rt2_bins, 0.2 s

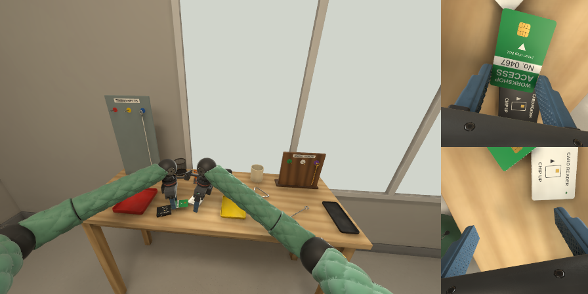R 770 179 67, 3 21 -98, 99 -14 0, 92. L 787 317 36, 1 -4 -100, -97 -25 1, 54. Camera 156 14 649, 91 9 -41, 10 -99 0

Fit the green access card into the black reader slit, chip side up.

0 124 149 127 132 128 98 43 137 139 128 128 127 86 138
